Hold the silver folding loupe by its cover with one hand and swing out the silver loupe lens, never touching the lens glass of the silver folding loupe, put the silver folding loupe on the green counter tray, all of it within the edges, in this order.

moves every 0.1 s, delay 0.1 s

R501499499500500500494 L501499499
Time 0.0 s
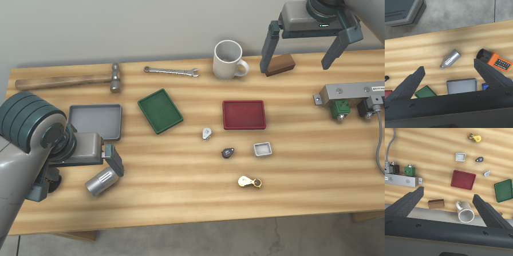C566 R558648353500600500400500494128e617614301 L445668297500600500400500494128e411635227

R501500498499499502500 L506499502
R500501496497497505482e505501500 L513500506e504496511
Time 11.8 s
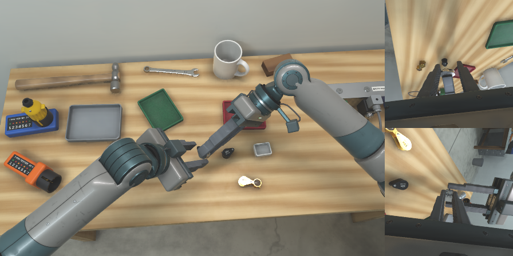C566 R508684314432559457451419468017e616662288 L505687315549581533446499584043e414638231

L495502499
L495502499
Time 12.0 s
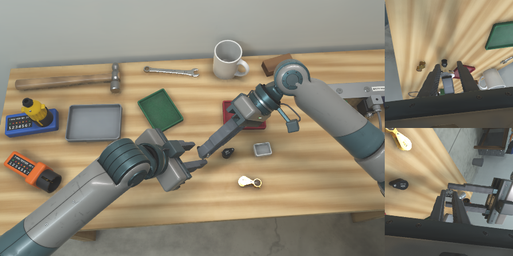C566 R508683314432559457451419468017e616662288 L504687314549581533446499584043e414638230

L494502500501501501500
L493503501502503502500
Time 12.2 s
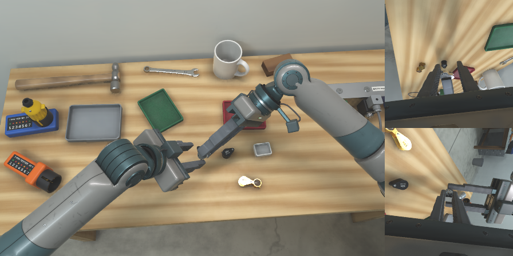C566 R508683314432559457451419468017e616662288 L503688314549581533446499584043e413638229

L492503503504506503500
L492502504505508503500
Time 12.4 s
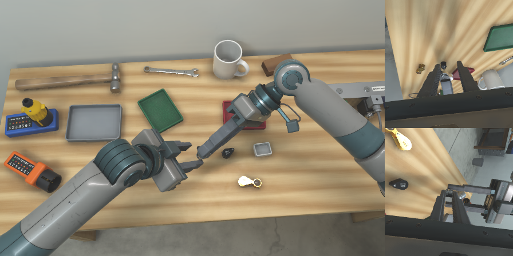C566 R508683314432559457451419468017e616662288 L502688315549581533447497585043e413638229

L492501506506510504500
L493500507507511505500
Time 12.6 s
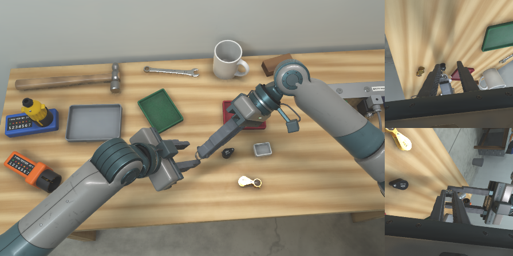C566 R508684314432559457451419468017e616662288 L500689316549581533452494587043e413638228

L493499509506510505500
L495499508505508504500e501497505
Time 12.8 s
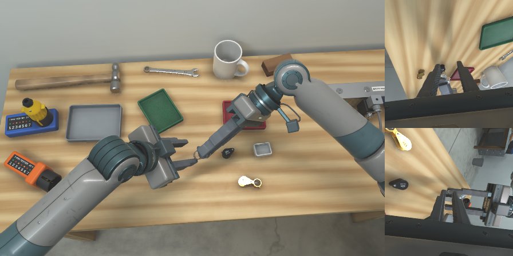C566 R508684314432559457451419468017e616662288 L499689317549581533458489590043e413638228

L496499507503505502500
L498499504
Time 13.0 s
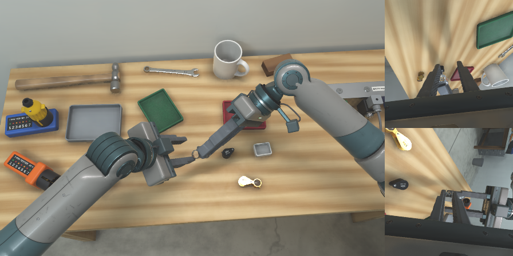C566 R508684314432559457451419468017e616662288 L498689319549581533462486591043e413637229

L499499500
L500500497
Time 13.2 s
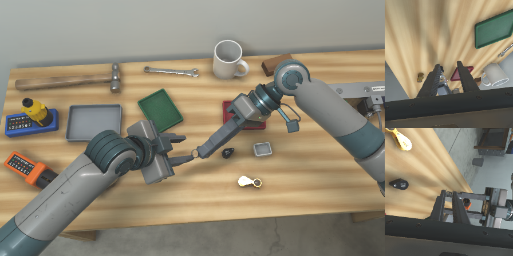C566 R508684314432559457451419468017e616662288 L497689319549581533463485592043e413637230

L501501493
L504501490
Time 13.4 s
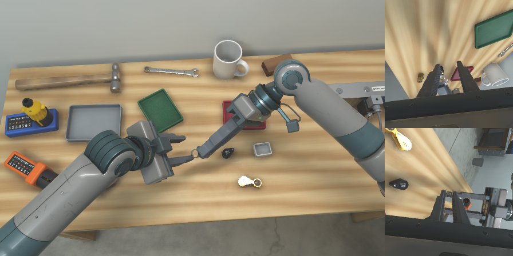C566 R508683314432559457451419468017e616662288 L497690319549581533463485592043e413637229

L506500488
L509498488
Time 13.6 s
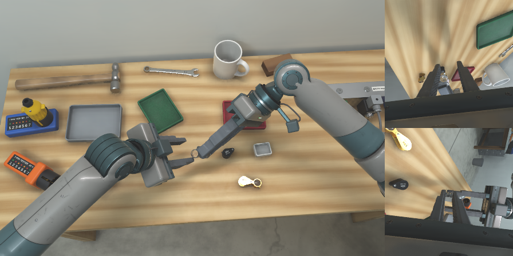C566 R508684314432559457451419468017e616662288 L498690317549581533463485592043e413636228

L512495491
L514493495
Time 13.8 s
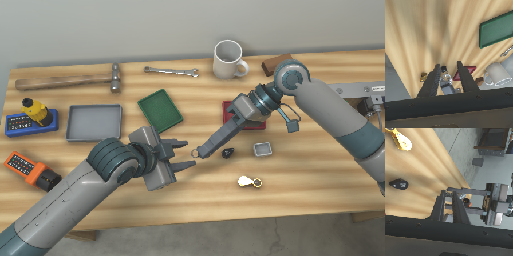C566 R508683314432559457451419468017e616662288 L499690316549581533463485592043e412636228

L513492499
L510493500
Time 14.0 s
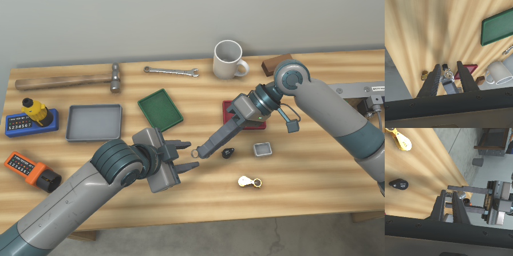C566 R508683314432559457451419468017e616662288 L501689315549581533463485592043e412637228

hold
hold
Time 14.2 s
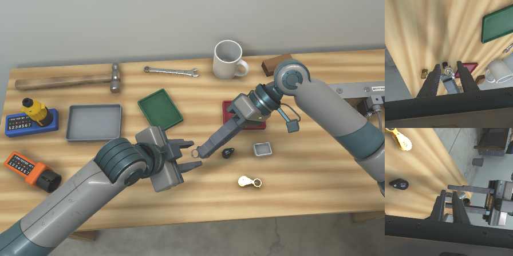C566 R508684314432559457451419468017e616662288 L502688315549581533463485592043e413637229

hold
hold
L502499499500500500487
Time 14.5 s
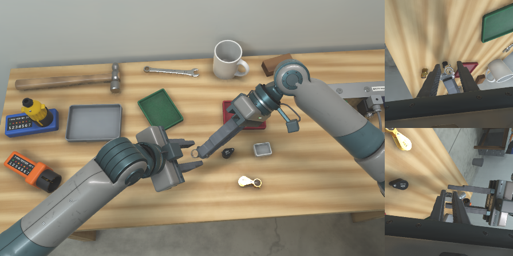C566 R508684314432559457451419468017e616662288 L503688315549581533463485592043e413637230

L503499499500500500474
hold
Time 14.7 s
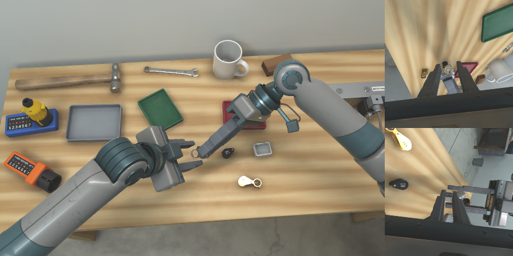C566 R508683314432559457451419468017e616662288 L503688315549581533463485592029e413637230

hold
hold
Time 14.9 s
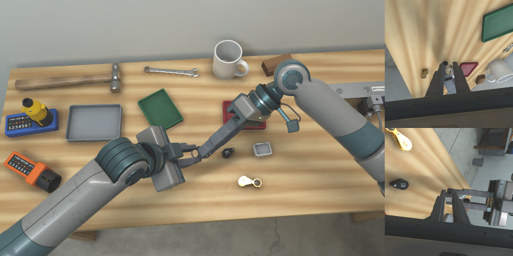C566 R508683314432559457451419468017e616662288 L503688315549581533463485592021e413637230

L502498499500500500495
hold
L502498499501501500500
L501499500504506502500
L500499501508513505500
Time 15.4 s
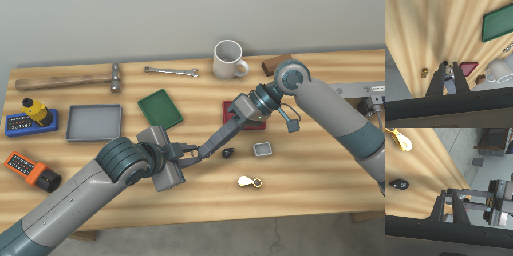C566 R508683314432559457451419468017e616662288 L503688315549581533463485592021e413637230

L499499503512519508500
L499498504514523509500
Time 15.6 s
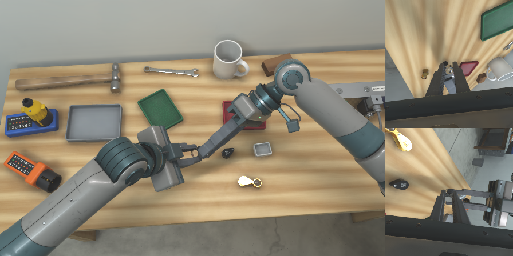C566 R508683314432559457451419468017e616662288 L503688315549581533468481593021e413637230

L500498504515525510500
L500498504515525510500
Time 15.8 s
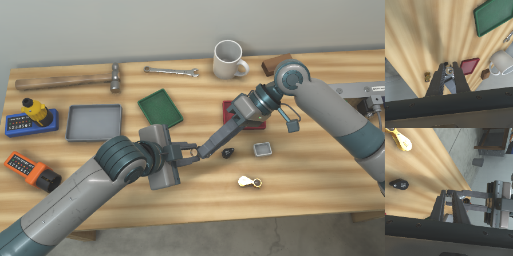C566 R508683314432559457451419468017e616662288 L502688316549581533481473594021e413637230

L500497504515525510500
L501497505516526510500
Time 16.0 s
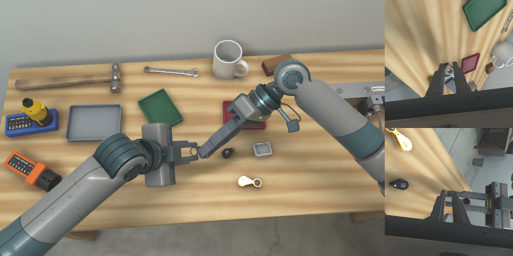C566 R508683314432559457451419468017e616662288 L502687317549581533496464593021e414636231

L501497505516526511500
L501497505516526511500
